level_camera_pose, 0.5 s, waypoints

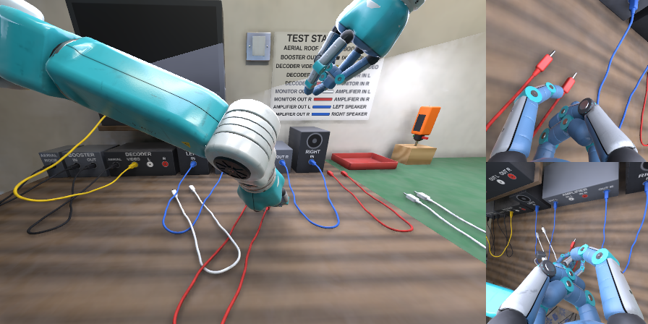R 129 -24 317, -45 75 48, 52 66 -55, 0, tips 0 17 97, 15 0 123, 0 -17 69, -15 0 123. L 51 205 307, 24 76 60, 28 -65 71, 0, tips 0 -17 96, 16 0 123, 0 16 69, -15 0 123. Base. Head 0 20. Camera 1060, 0 34 94, 100 0 0
R532494329455575548552566445000t500500500i500500500m500500500r500500500 L513551327524576560528435571000t500500500i500500500m500500500r500500500 B500500500 E500500

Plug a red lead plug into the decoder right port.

Rt500506489m500499509 L515557331523576560527435571000t500494489i500500501m500500510
